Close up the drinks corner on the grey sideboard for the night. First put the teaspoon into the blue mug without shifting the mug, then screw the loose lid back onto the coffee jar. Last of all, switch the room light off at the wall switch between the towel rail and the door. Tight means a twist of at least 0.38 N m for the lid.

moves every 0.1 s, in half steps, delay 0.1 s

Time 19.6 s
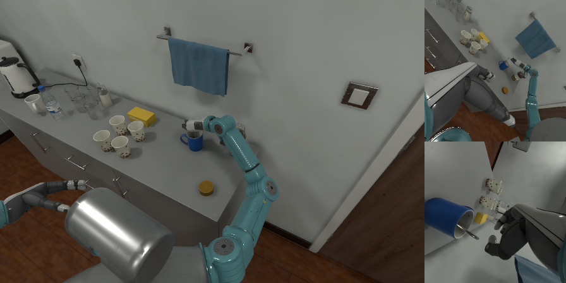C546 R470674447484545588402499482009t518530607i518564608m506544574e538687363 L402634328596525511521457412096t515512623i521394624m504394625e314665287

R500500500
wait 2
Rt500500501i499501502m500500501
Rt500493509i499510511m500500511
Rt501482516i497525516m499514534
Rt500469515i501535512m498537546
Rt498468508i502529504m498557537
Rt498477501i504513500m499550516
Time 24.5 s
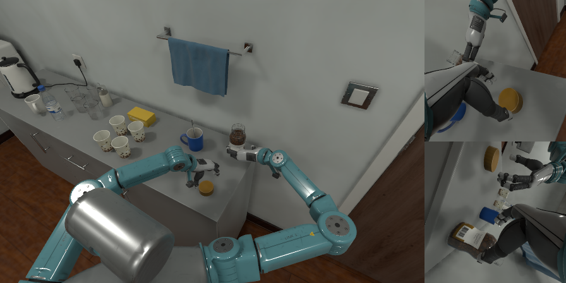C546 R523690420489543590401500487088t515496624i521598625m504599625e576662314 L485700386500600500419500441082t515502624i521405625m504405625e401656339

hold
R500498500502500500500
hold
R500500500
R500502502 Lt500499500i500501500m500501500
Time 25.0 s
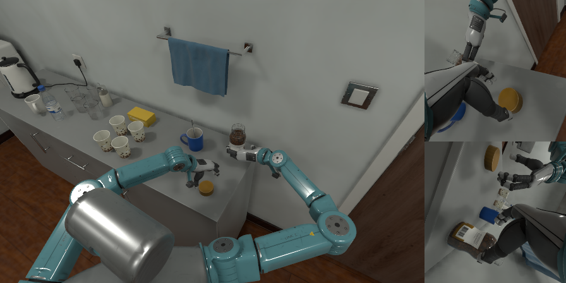C546 R523690420489542590401500487088t515496624i521598625m504599625e576662314 L485700386500600500419500441082t515502624i521405625m504405625e401656339

R497512522 L498522496
R493526550 L498550492t500497500i500502500
R490536569498500500500 L498558494t500492500i500507500m500507500
R490538573t500502500i500497500m500498500 L498546496498502500500t500487500i500512500m500512500
R493530560500500500500t500508500i500491500m500493500 L498526496t500487500i500513500m500512500
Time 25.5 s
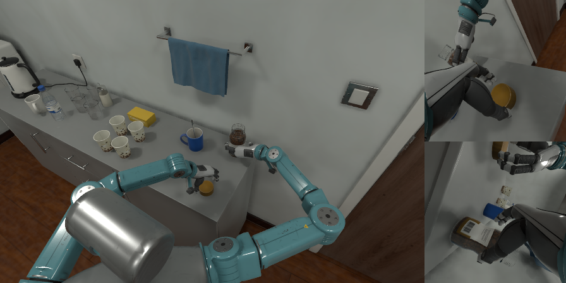C546 R521696432488543590401500487087t515496624i521597625m504598625e572669327 L485710384500600500419500442067t515494624i521412625m504412625e400661340

R494522544t500513500i500487500m500488500 L498510498500500500500t500489500i500511500m500512500
R497512524t500512500i500487500m500488500 Lt500490500i500506500m500502500
Rt500512500i500488500m500488500 Lt501473496i499514498m500506498
R500502502t500512500i500493500m500498500 Lt503458490i499523496m500511497
Rt501528497i500484499m500494499 Li499524496m500513497
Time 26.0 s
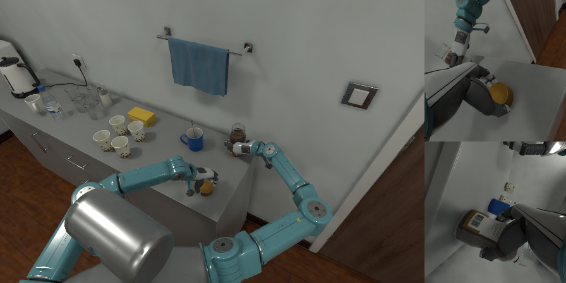C546 R520699438488542590401500487067t515504624i521585625m504588626e570673332 L485711384500600500419500442057t515489624i521417625m504415625e399661340

Rt503543492i499475497m500489498 Lt503459489i499528495m501517497
Rt503543491i499474496m500487498
Rt503544490i499471495m500484497
hold
Rt503543490
Rm500485498
hold
L498498502
R498500502500498500500 L496482504500498500500
R496494500 L494462504500494500500
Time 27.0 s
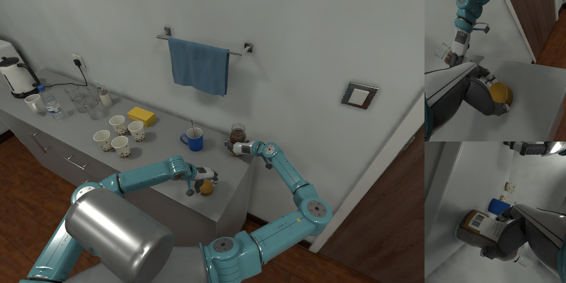C546 R520699438488542590401500487065t515507624i520585625m504588625e570673332 L485709384500600500419500441057t515488625i521418625m504416625e399661340

R492480496 L490440505500490500500e496458494
R479470489500496500500 L484426505500486500500t503460489i499526495m501515497
R459470476500490500500 L474416507500478500500
R436482463500484500500 L468416510500472500500
R424490458500478502500 L465416512500470500500
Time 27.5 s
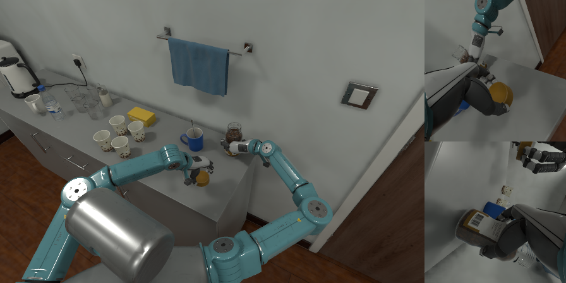C546 R512695434482543588402500480065t517507625i521586625m504588625e570673332 L479691386500600500430500429057t515488624i521418625m504416625e396649338

R417492454502476502500 L464418510500468500500e489446483
R415494454502476500500e498500504 L462420510500466500500e495444478
R415496452500476500500t500543490e491504517 L464422510500466502500
R417494454500476500500 L465426512500468502500
R417498454500476500500 L465436512500468500500
